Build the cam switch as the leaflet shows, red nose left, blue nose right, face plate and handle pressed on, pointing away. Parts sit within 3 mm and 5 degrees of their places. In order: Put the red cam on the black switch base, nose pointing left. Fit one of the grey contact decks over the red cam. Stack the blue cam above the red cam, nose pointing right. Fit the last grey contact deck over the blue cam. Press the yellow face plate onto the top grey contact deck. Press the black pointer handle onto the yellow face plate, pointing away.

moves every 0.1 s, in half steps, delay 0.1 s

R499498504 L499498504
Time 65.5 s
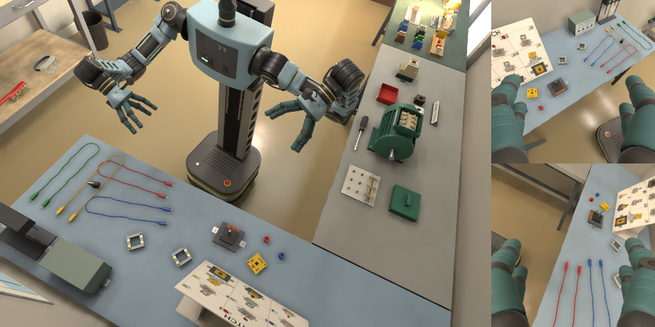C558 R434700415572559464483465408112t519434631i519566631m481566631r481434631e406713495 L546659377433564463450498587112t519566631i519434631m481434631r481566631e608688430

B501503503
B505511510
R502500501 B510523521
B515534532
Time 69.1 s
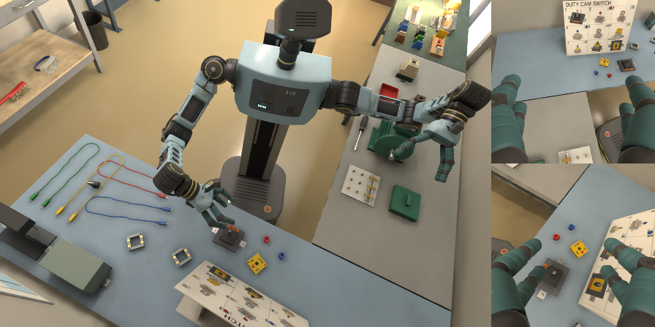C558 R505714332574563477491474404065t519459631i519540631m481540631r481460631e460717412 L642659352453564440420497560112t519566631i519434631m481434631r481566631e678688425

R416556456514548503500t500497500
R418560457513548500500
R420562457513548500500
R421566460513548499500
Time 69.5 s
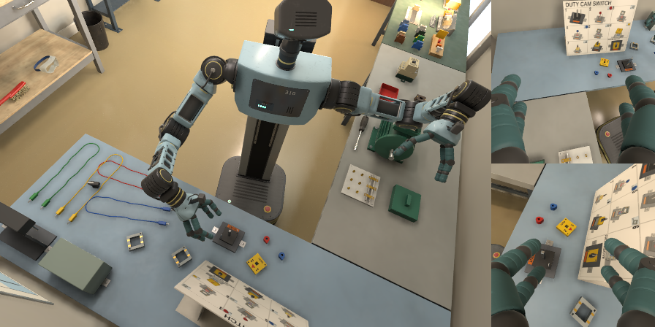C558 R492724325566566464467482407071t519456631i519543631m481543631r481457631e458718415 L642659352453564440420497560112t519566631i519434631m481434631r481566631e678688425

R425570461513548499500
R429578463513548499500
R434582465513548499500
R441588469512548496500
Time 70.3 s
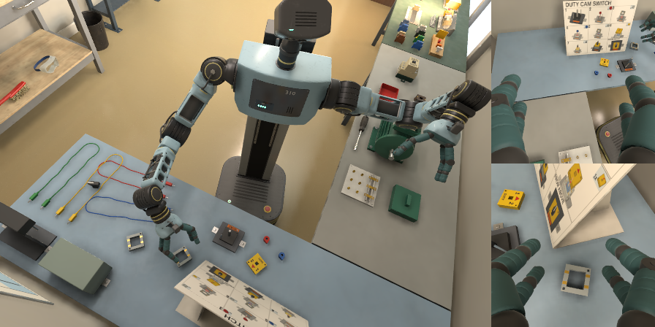C558 R473750314546570445426497433071t519456631i519544631m481544631r481456631e459723419 L642659352453564440420497560112t519566631i519434631m481434631r481566631e678688425

R485586494506530496500
R493572497
R497558501
R499538502
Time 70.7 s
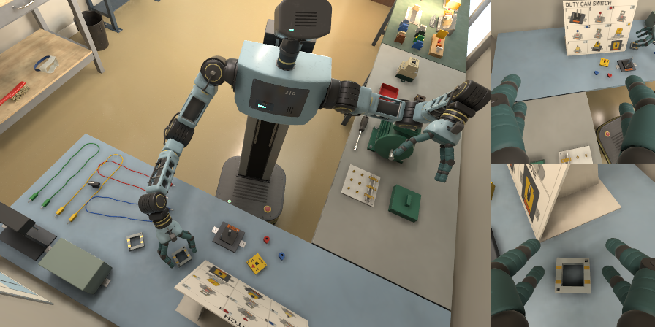C558 R470763313541570442418500443071t519456631i519544631m481544631r481456631e462725420 L642659352453564440420497560112t519566631i519434631m481434631r481566631e678688425

hold
hold
hold
hold
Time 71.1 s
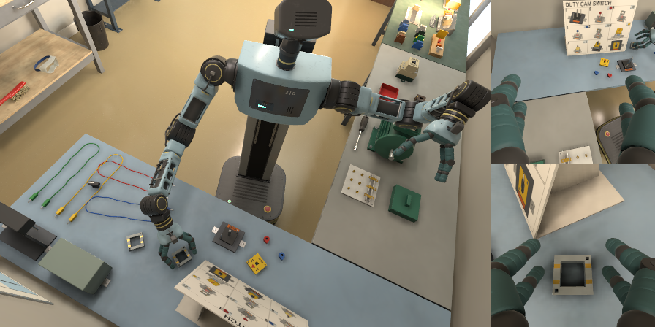C558 R471765313540571442418500443071t519456631i519544631m481544631r481456631e463726421 L642659352453564440420497560112t519566631i519434631m481434631r481566631e678688425

hold
hold
hold
R499496504
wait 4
L497498503
L492500504501504503500
L482504502504508508500
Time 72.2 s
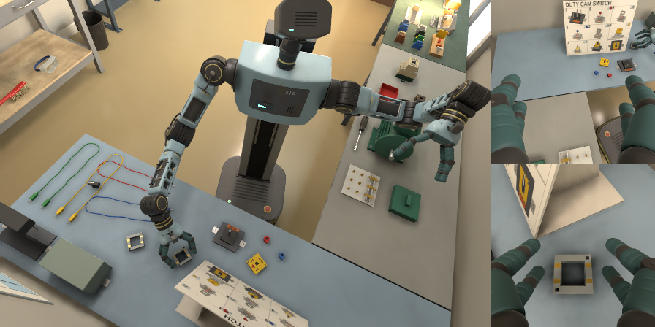C558 R471765313540571442418500443071t519456631i519544631m481544631r481456631e463726421 L642659352453564440420497560112t519566631i519434631m481434631r481566631e678688425

L469510503508514514500
L454516504513520522500
L440520505519528529500
L428518510522534538500e497508486
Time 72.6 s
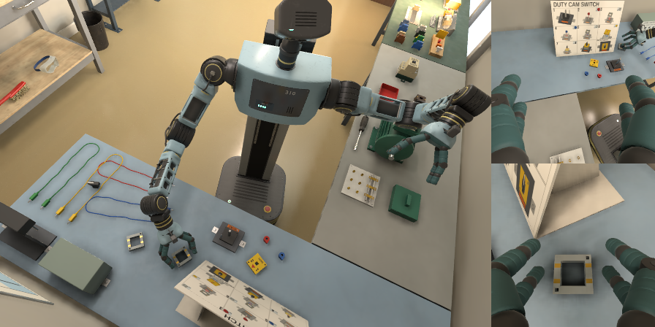C558 R471765313540571442418500443071t519456631i519544631m481544631r481456631e463726421 L635661353441563449427486567112t519566631i519434631m481434631r481566631e678688425

L418516514527540547500
L410510518534542558500
L409502521541544567500e496512483
L413490521548544578500e495516485
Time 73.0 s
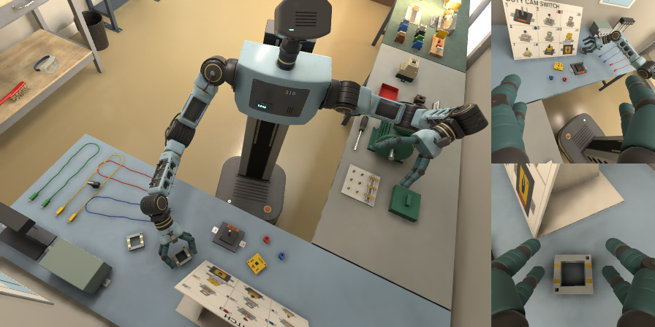C558 R471765313540571442418500443071t519456631i519544631m481544631r481456631e463726421 L622663355417550474451456575112t519566631i519434631m481434631r481566631e677689423

L423476518555542587500e494518483
L437464509564538597500e493520485
L457456490575534603500e492520482
L478452466584528608500e492522482
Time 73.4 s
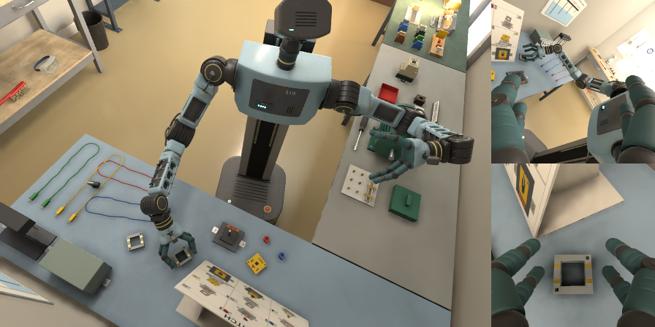C558 R471765313540571442418500443071t519456631i519544631m481544631r481456631e463726421 L610658358400508505497420560112t519566631i519434631m481434631r481566631e676692420

L505460434595522612500
L530480398607514613500
L550514361620506613500e488524481
L547558323641500604500e486528480
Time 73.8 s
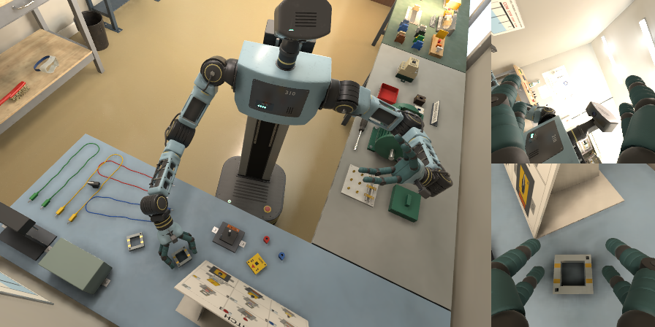C558 R471765313540571442418500443071t519456631i519544631m481544631r481456631e463726421 L613652345415447502552415509112t519566631i519434631m481434631r481566631e675696417

L508594307658502580500e484528475
L451606317663510550500e480530467
L405598347655516530500e478528462
L383586378646516520500e477520457
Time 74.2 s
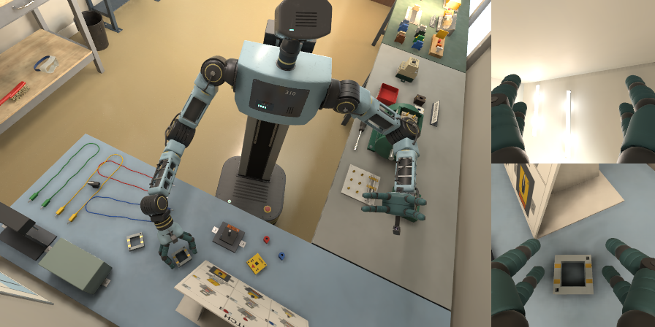C558 R471765313540571442418500443071t519456631i519544631m481544631r481456631e463726421 L610666315435440454575457450112t519566631i519434631m481434631r481566631e672700413

L386578404638506519500e477514453
L400572424630496523500
R499500502 L418562444624484529500e477500447
L439542464620476545500e480488445
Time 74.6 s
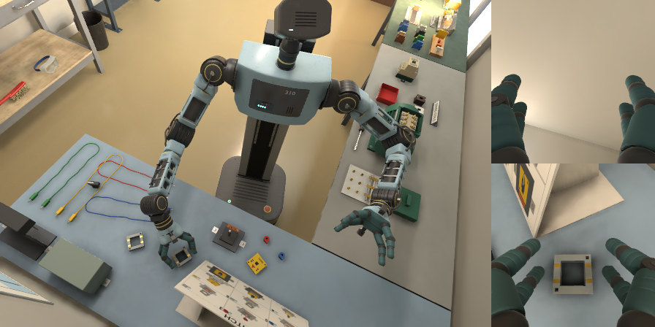C558 R470765313540571442418500443071t519456631i519544631m481544631r481456631e463726421 L593679300438478425576510435112t519566631i519434631m481434631r481566631e668703405

L464506487621474571500e489468449
L489464511621476600500e502444460
L506436530621482626500e514428475
L515444535626482637500e514430484
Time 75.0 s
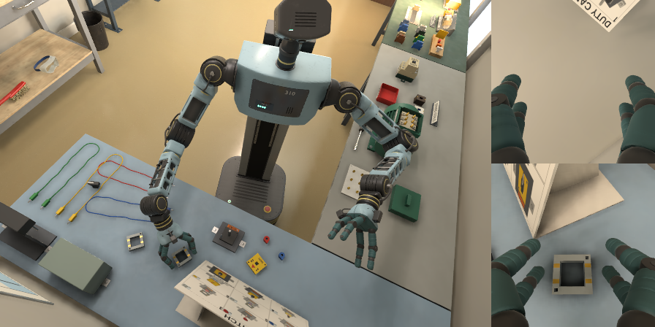C558 R470765313540571442418500443071t519456631i519544631m481544631r481456631e463726421 L589678298451508413560575473112t519566631i519434631m481434631r481566631e667696399

L517504511636478628500e499456474
L508596479642480595500e473496453
L484672464640492559500
L449708477630512529500
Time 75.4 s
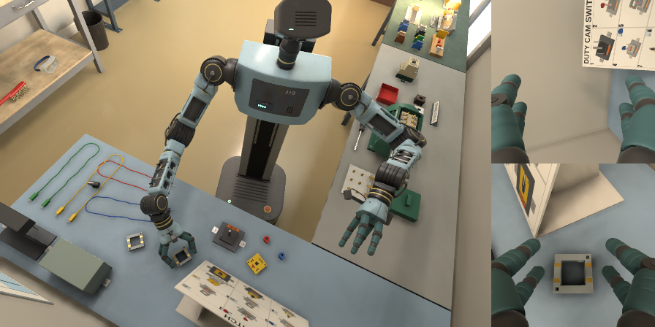C558 R470765313540570442418500443071t519456631i519544631m481544631r481456631e463726421 L591687297447541426507589544112t519566631i519434631m481434631r481566631e665693393

L416704509616530515500e408544415
L391682547605544509500e403536421
L373654578594552505500e398526426
L366628602584560499500e394520430
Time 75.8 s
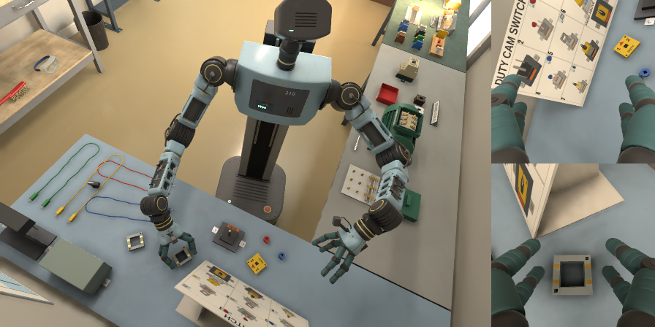C558 R470765313540571442418500443071t519456631i519544631m481544631r481456631e463726421 L576718302433569473516549586112t519566631i519434631m481434631r481566631e651699381

L369604611570562494500e393514439
L383582614559560492500e398508447
L401560606547556490500e407502459
L421542597538548491500e418500467
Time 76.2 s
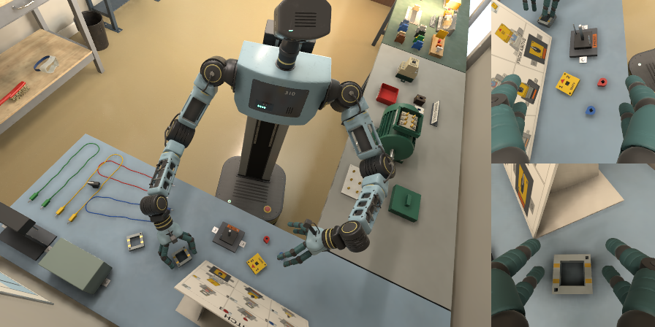C558 R470765313540571442418500443071t519456631i519544631m481544631r481456631e463726421 L557734320435573521546516587112t519566631i519434631m481434631r481566631e635701373

L440528580529542492500e429498473
L457520563522532493500e443498481
L472512547515524495500
L484506530510514497500
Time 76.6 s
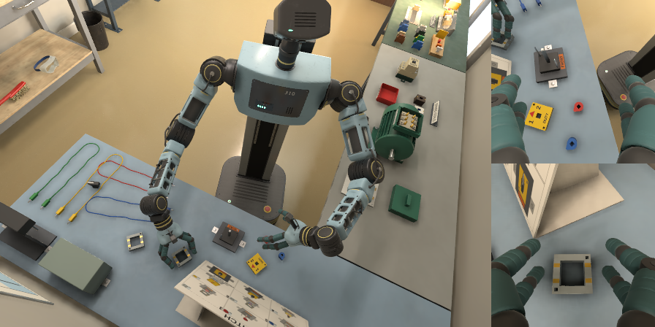C558 R470765313540570442418500443071t519456631i519544631m481544631r481456631e463726421 L549738332445571543563502578112t519566631i519434631m481434631r481566631e626701370

hold
hold
hold
hold
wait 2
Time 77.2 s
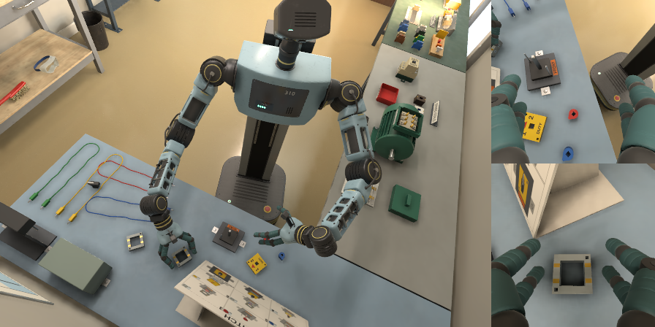C558 R470765313540570442418500443071t519456631i519544631m481544631r481456631e463726421 L548738334446571546566500576112t519566631i519434631m481434631r481566631e624701370

hold
L500498504
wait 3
L501516503t500492500i500508500m500508500r500492500
L501534503t500488500i500512500m500512500r500488500
L501560503t500489500i500512500m500511500r500488500
L501576503t500489500i500511500m500511500r500489500
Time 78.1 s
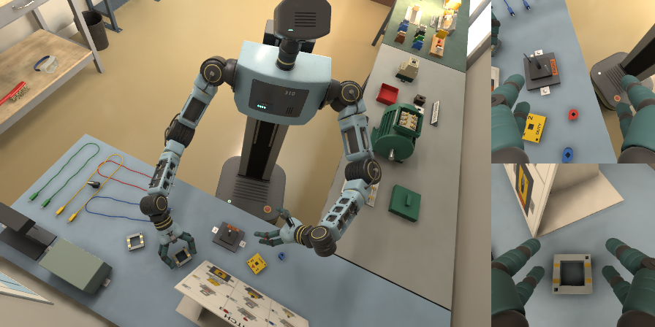C558 R470765313540570442418500443071t519456631i519544631m481544631r481456631e463726421 L548741334446571546566500576098t519557631i519443631m481443631r481557631e624703370

L503586503t500489500i500511500m500511500r500489500
L501588503t500489500i500511500m500511500r500489500
L501582503t500489500i500511500m500511500r500489500
L501574503t500489500i500511500m500511500r500489500
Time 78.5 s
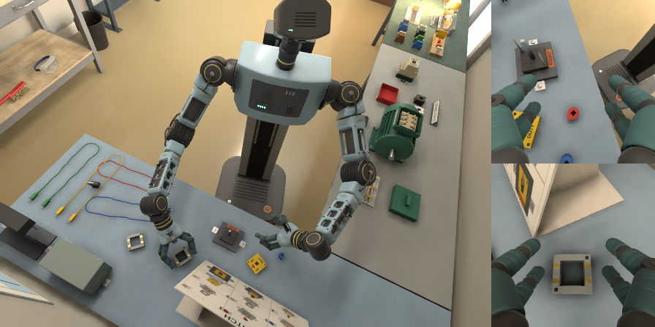C558 R470765313540570442418500443071t519456631i519544631m481544631r481456631e463726421 L548754334446570547566500575072t519543631i519455631m481455631r481545631e621707372

L501562503t500489500i500511500m500511500r500489500
L501550503t500489500i500511500m500511500r500489500
L501532503t500495500i500505500m500506500r500495500
Lt500496500i500505500m500505500r500495500
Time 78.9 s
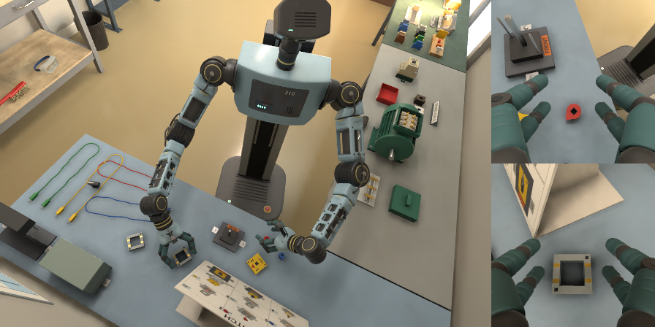C558 R470765313540570442418500443071t519456631i519544631m481544631r481456631e463726421 L548764334446570547566500575046t519530631i519467632m481467632r481533632e617710373

Lt500496499i500505499m500505499r500495499
L501500503t500488497i500518496m500517496r500482496
Lt500500499i500502500m500502500r500498500
Lt500503501
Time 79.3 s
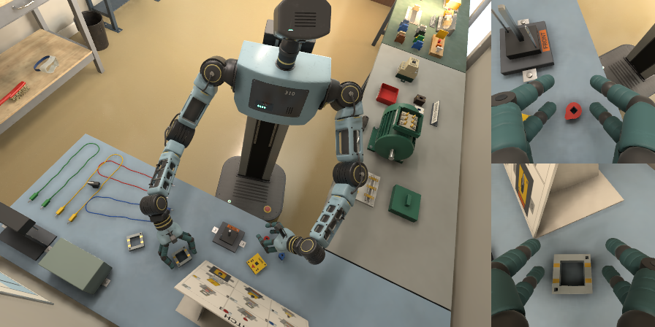C558 R470765313540570442418500443071t519456631i519544631m481544631r481456631e463726421 L548765334446571546565500576028t519522630i519478630m481477630r481522630e617710373

L501504503
L500516504
L500526504t500501500i500499500m500499500r500501500
L502534505
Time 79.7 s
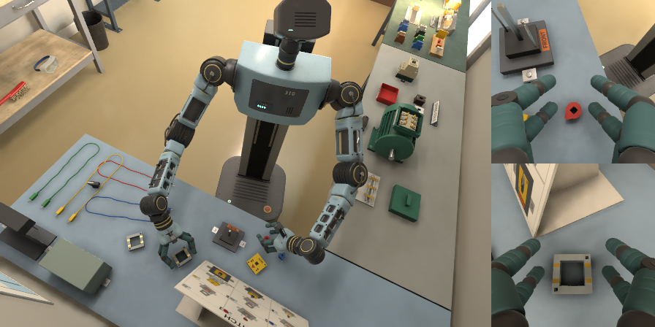C558 R470765313540570442418500443071t519456631i519544631m481544631r481456631e463726421 L548767334446571546566500576038t519527631i519473631m481473631r481527631e616710373

L502532505
L503528503
L500520504
hold
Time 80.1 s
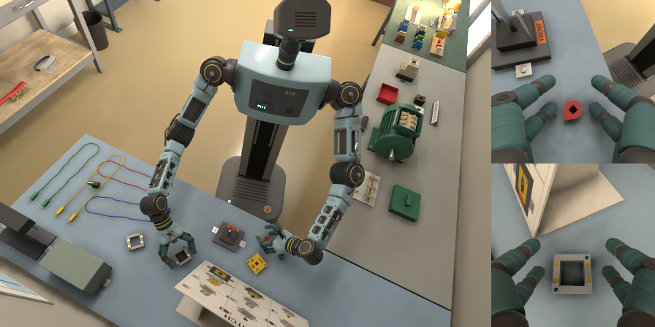C558 R470765313540570442418500443071t519456631i519544631m481544631r481456631e463726421 L548772334446571546565500576039t519528631i519473631m481473631r481527631e614712373

L501504503
hold
Lt500495500i500505500m500505500r500495500
hold
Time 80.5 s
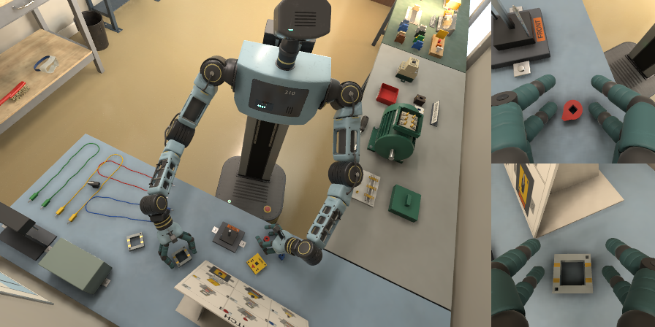C558 R470765313540570442418500443071t519456631i519544631m481544631r481456631e463726421 L548772334446571546566500576038t519527631i519473631m481473631r481527631e614711373

Lt500495500i500505500m500505500r500495500
Lt500495500i500505500m500505500r500495500
Lt500495500i500505500m500505500r500495500
Lm500505500r500499500
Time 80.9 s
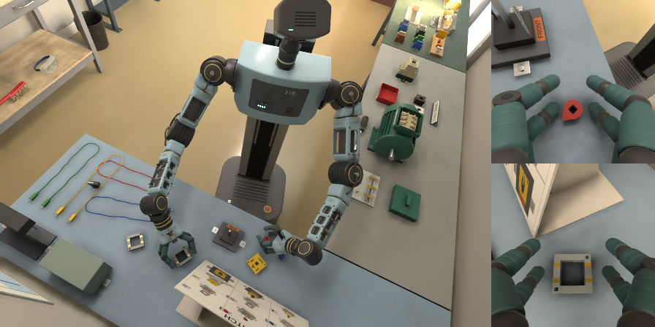C558 R470765313540570442418500443071t519456631i519544631m481544631r481456631e463726421 L548772334446571546566500576025t519520631i519479631m481477631r481526631e614711373

L501504503500500500500t500497499i500505499m500506499r500494499
Lt500487495i500520492m500521492r500477493
Lt500479490i500532483m500533483r500464484
Lt500479490i500530482m500531482r500465482
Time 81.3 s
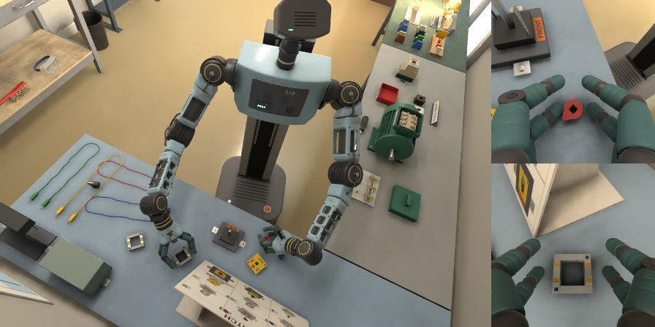C558 R470765313540570442418500443071t519456631i519544631m481544631r481456631e463726421 L548772334447571546566500576003t519511628i519492628m481486629r481520630e613711373

L501492503t500510504i500486505m500495502r500498501
L501474503500498500500t500511505i500484506m500494503r500498502
L497452503500488500500m500494503e541492498
L490434503500476500500t500505501
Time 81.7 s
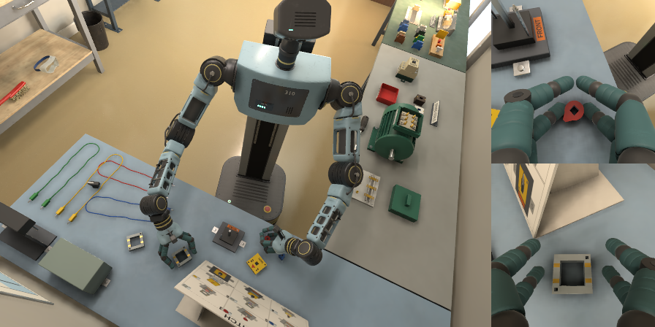C558 R470765313540570442418500443071t519456631i519544631m481544631r481456631e463726421 L548771334447571546565500576013t519516631i519486630m481482631r481519631e616711373

L482426504499462502500i500497501
L471426504499454502500m500501500
L462430505499452502500t500499500i500501500m500502499r500500499
L452436503501450503500t500499500i500501500
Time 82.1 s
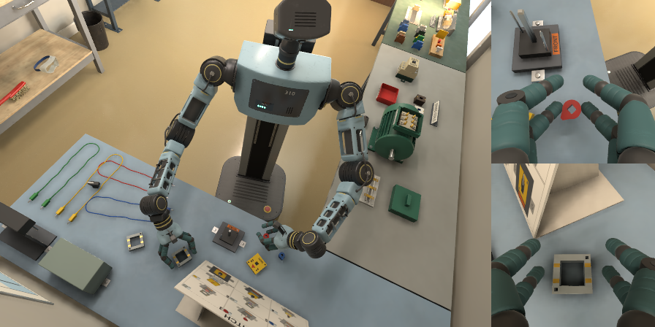C558 R470765313540570442418500443071t519456631i519544631m481544631r481456631e463726421 L545760334439571534549500587021t519518631i519482631m481480632r481518632e627711375

L444442502501450503500m500502499
L437448504501450503500m500502499
L432454505499450502500m500502499
L430460504499450502500e498494495
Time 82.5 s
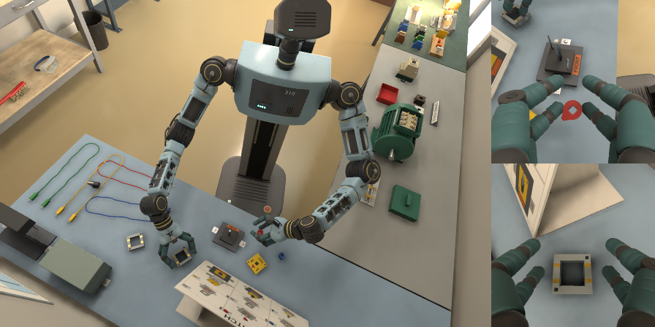C558 R470765313540570442418500443071t519456631i519544631m481544631r481456631e463726421 L536751334432571517524500597019t519518631i519483631m481481631r481519631e631711376

L428466503499448502500
L426472504501448503500m500502500
L424482504501448503500r500498500
L421488505499450502500
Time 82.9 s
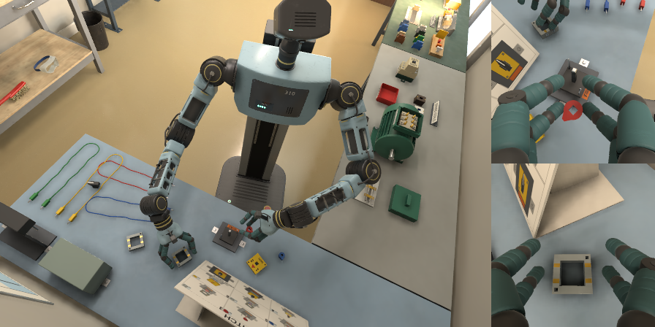C558 R470765313540570442418500443071t519456631i519544631m481544631r481456631e463726421 L524746334430571498496500600019t519518631i519483631m481482631r481519631e628710375

L427500502499454502500
L435512503499462502500
L454524504499474502500
R501498503 L473530503500484500500m500502499r500497499
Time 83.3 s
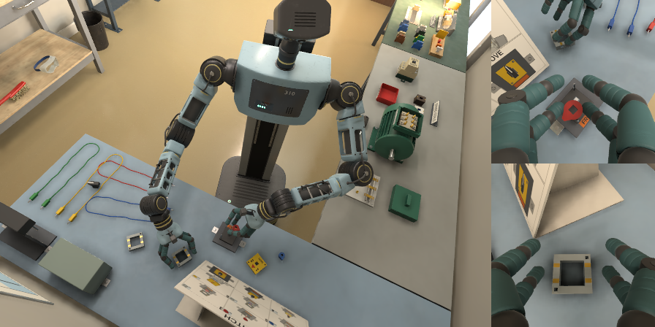C558 R470765313540570442418500443071t519456631i519544631m481544631r481456631e463726421 L513747334432571481473500596019t519518631i519483631m481482631r481519631e620712375

L490526503
hold
hold
hold
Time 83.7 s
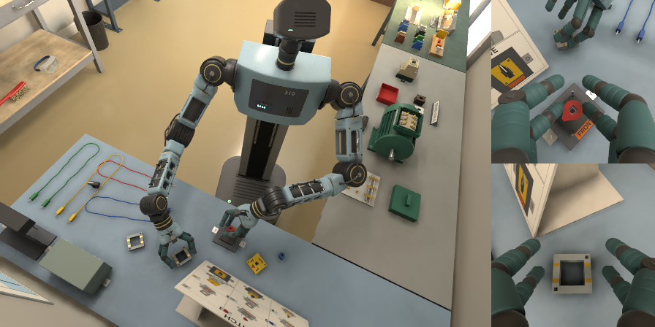C558 R470765313540570442418500443071t519456631i519544631m481544631r481456631e463726421 L510750334433571478468500595019t519518631i519483631m481482631r481518631e619714375

hold
hold
L502502501501500503500
L502506501503500503500
L502510501
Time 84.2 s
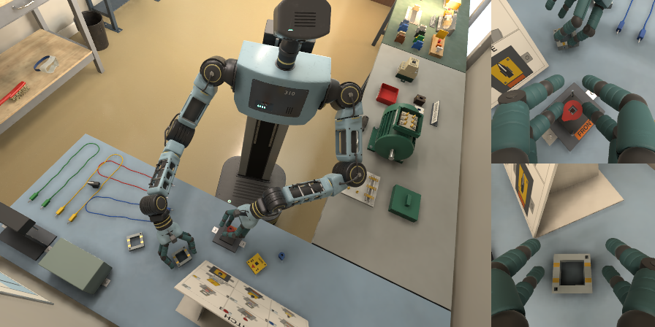C558 R470765313540570442418500443071t519456631i519544631m481544631r481456631e463726421 L511751334432570478468499595019t519518631i519483631m481482631r481518631e619714376

L502510501m500503499
L500510500r500497499
L502512501
L501518503m500503500
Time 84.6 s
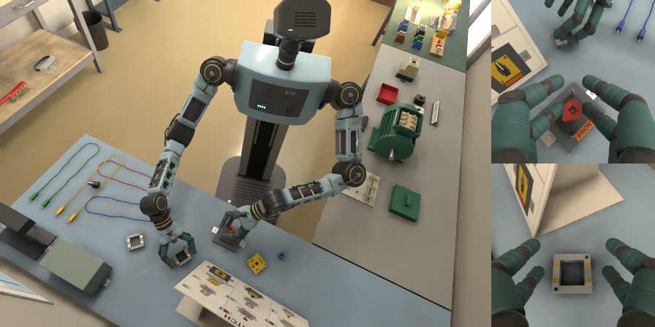C558 R470765313540570442418500443071t519456631i519544631m481544631r481456631e463726421 L510753334432570479468498595019t519518631i519483631m481482631r481518631e618715376

L501524503e497502501
L501532503
L501538503
L502544501m500503499
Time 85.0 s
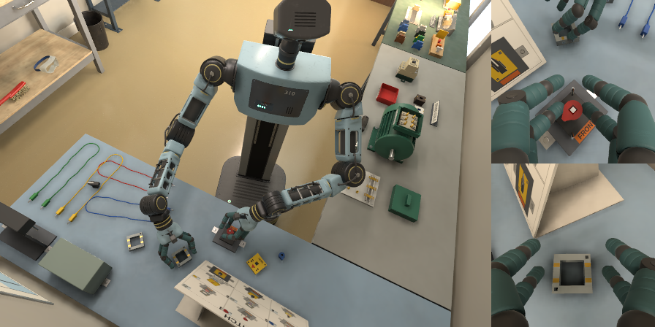C558 R470765313540570442418500443071t519456631i519544631m481544631r481456631e463726421 L510757334432570479468498595019t519518631i519483631m481482631r481518631e618716376

L501546503
L501540503
L501534503
L501524503
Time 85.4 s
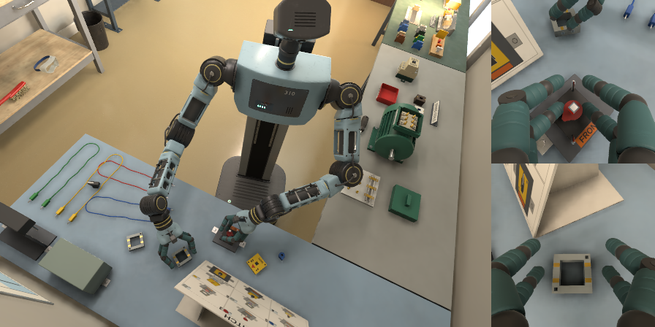C558 R470765313540570442418500443071t519456631i519544631m481544631r481456631e463726421 L510764334432570479468498595019t519518631i519483631m481482631r481518631e617718378

L502516501
hold
hold
hold
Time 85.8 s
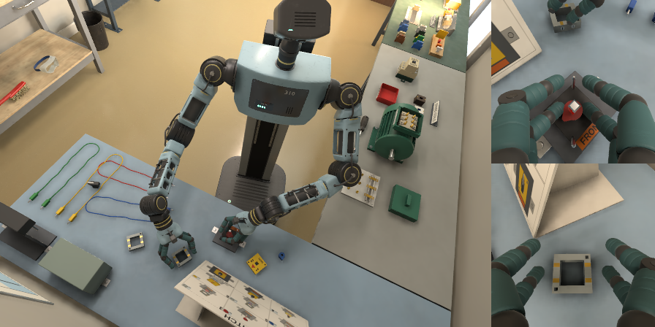C558 R470765313540570442418500443071t519456631i519544631m481544631r481456631e463726421 L510766334432570479468498595019t519518631i519483631m481482631r481518631e617718378

Lt500506500i500494500m500497499r500502500
Lm500496499r500503500
Lt500504500m500495499r500504500
Lm500495500
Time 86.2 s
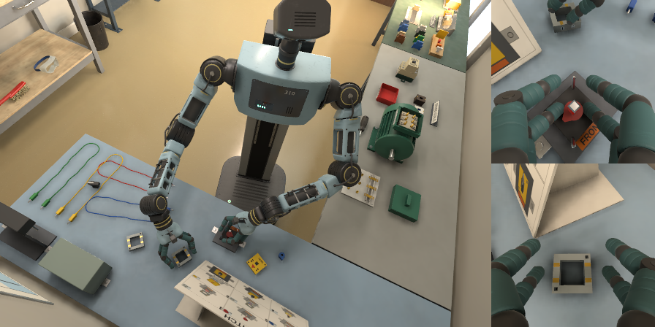C558 R470765313540570442418500443071t519456631i519544631m481544631r481456631e463726421 L510766334432570479468498595029t519523631i519478631m481481630r481520631e617718378

R501496503 L503496503m500495501r500503500
R501490503 L501478503m500495501r500503500
R501484503 L503452503
R501492503502502501500 L506420502m500499501r500501500
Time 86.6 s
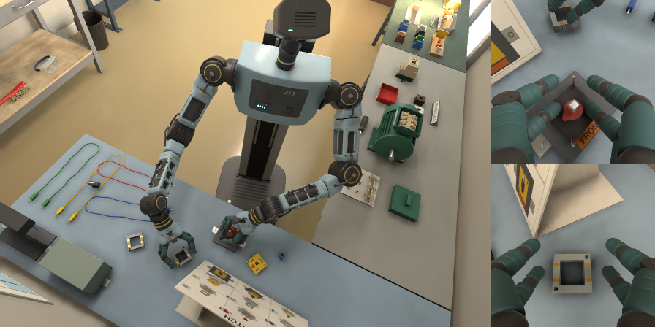C558 R470764313540570442418500443071t519456631i519544631m481544631r481456631e462726421 L510764334432570479468498595030t519523631i519477631m481476630r481523631e617718378

R501504503 L518398504m500501501e527466480
L549398512501500498500e555462484
R503508503500500500500 L585408517500500496500
L615430524m500501500
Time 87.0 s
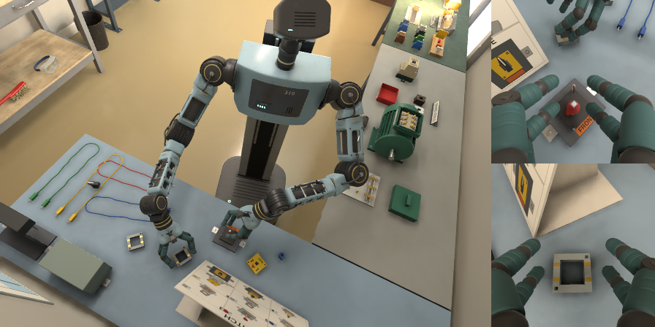C558 R470765313540571442417500444071t519456631i519544631m481544631r481456631e463726421 L516749335433571478468498595030t519523631i519477631m481476631r481523631e624713376

L633446528500500496500
L640462531501502496500
L644474532502502494500
L638484530502502494500
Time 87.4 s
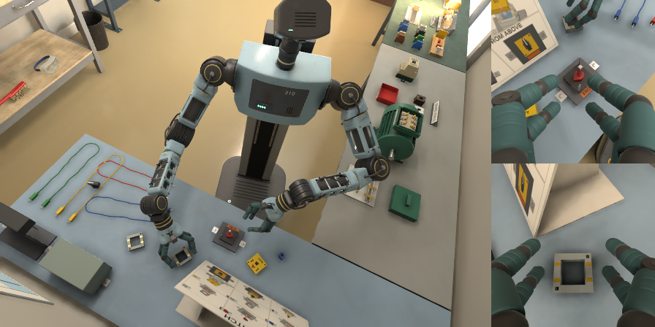C558 R470765314540571442417500444071t519456631i519544631m481544631r481456631e463726421 L537742338434572478468499595030t519523631i519477631m481477631r481523631e644708381

R500498500 L631492527500500494500e606448559
L616500526
L600508523501500496500
L578516519
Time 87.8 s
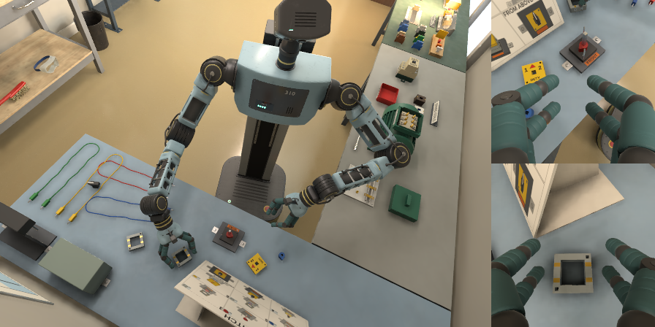C558 R470765313540571442417500444071t519456631i519544631m481544631r481456631e463726421 L556741342436573478468500595030t519523631i519477631m481477631r481523631e659700390

L559524513
L535518509
hold
hold
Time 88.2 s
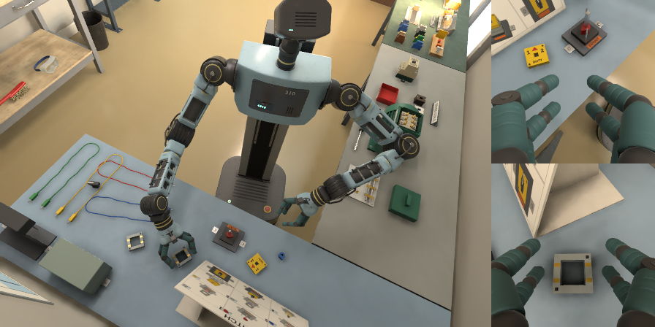C558 R470765313540571442417500444071t519456631i519544631m481544631r481456631e463726421 L564744343436574479468500595030t519523631i519477631m481477631r481523631e664697395

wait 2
R501510503
R501522503
R501532503
R501534503 L499500502
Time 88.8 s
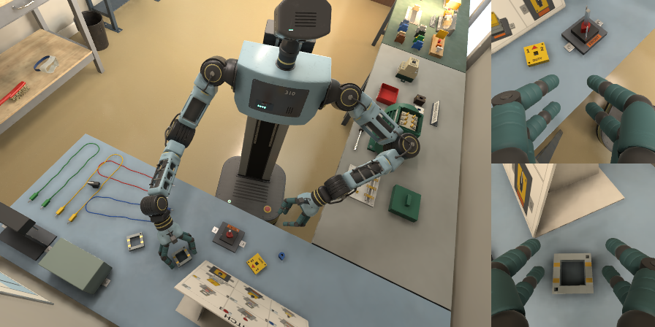C558 R470767313540571442417500444071t519456631i519544631m481544631r481456631e463726421 L564744343436574479468500595030t519523631i519477631m481477631r481523631e664697395

R501530503
R501524503
hold
hold
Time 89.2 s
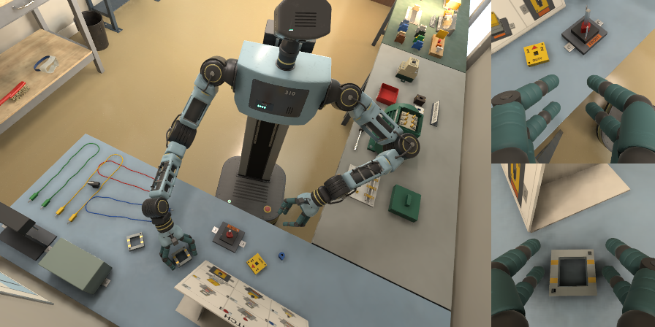C558 R471772313540571442417500444071t519456631i519544631m481544631r481456631e464727420 L564744343436574479468500595030t519523631i519477631m481477631r481523631e664697395

hold
Rt500505500i500494500m500494500r500506500
hold
Rt500505500i500494500r500506500
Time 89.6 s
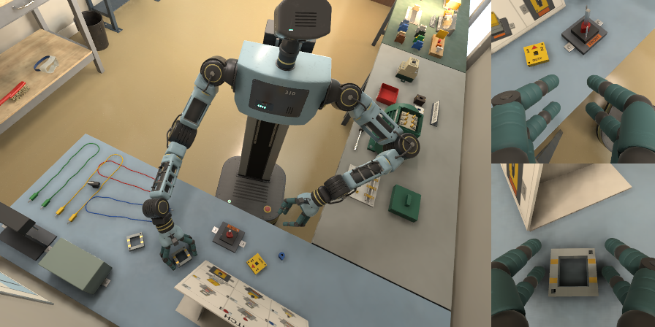C558 R471772313540571442417500444064t519460631i519540631m481541631r481460631e465727420 L564744343436574479468500595030t519523631i519477631m481477631r481523631e664697395

Rt500505500i500495500m500494500r500505500
Rt500505500i500495500m500495500r500505500
Rt500501500i500499500m500499500r500501500
Rt500509498i500485498m500485498r500515498
